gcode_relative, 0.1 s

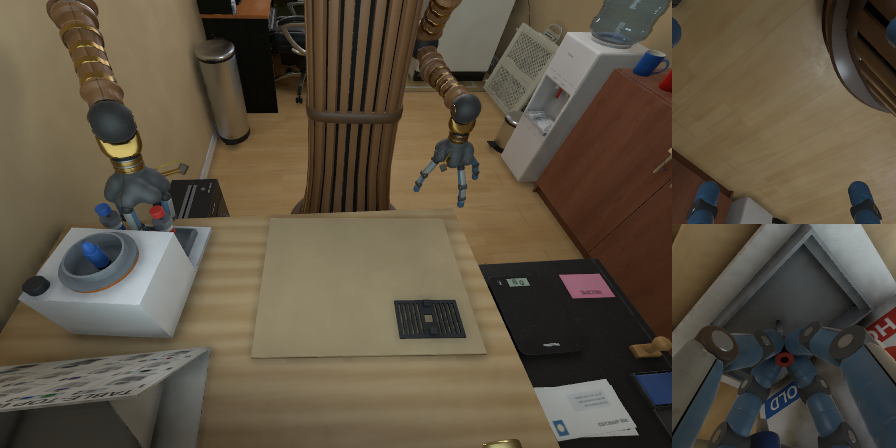R 525 -545 852, 22 -1 -97, 97 -4 22, 10, tips 0 -14 179, 15 0 179, 0 16 180, -16 0 180. L 200 323 752, 0 11 -99, 20 -97 -10, 195, tips 0 110 179, 110 0 179, 0 -110 179, -110 0 179. Base. Camera 1036 -111 1492, -65 4 -76, 1 100 4

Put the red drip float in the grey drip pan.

T1 G91 G1 X-0.8 Y0.1 Z-2.3 A0.0 B0.0 C0.0 S0.0
T1 M100 (index) 0.9 -0.1 0.0
T1 M100 (ring) 1.8 1.0 -1.0
